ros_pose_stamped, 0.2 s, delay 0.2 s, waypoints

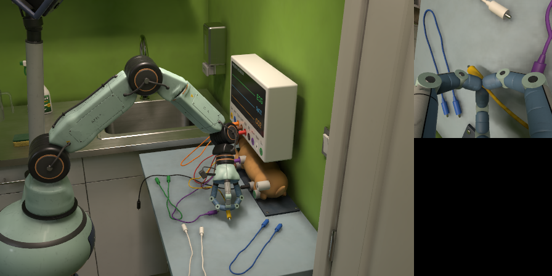R 501 -120 43, -13 -59 -79, 16 78 -61, 4, tips 0 -10 131, 9 3 132, -10 4 132. Camera 130 -1302 887, 23 88 -43, 97 -25 -1
pose: {position: {x: 0.5011, y: -0.1199, z: 0.0429}, orientation: {x: -0.097, y: -0.942, z: 0.319, w: 0.034}}
gripper: {position: 0.0039}
thumb: {thumb_x: 0.0000, thumb_y: -0.0100, thumb_z: 0.1308}
index: {index_x: 0.0086, index_y: 0.0031, index_z: 0.1320}
middle: {middle_x: -0.0098, middle_y: 0.0044, middle_z: 0.1316}

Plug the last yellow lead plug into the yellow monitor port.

pose: {position: {x: 0.5023, y: -0.1156, z: 0.0574}, orientation: {x: -0.090, y: -0.943, z: 0.320, w: 0.031}}
gripper: {position: 0.0000}
thumb: {thumb_x: 0.0000, thumb_y: -0.0033, thumb_z: 0.1266}
index: {index_x: -0.0036, index_y: -0.0021, index_z: 0.1230}
middle: {middle_x: 0.0022, middle_y: -0.0018, middle_z: 0.1236}
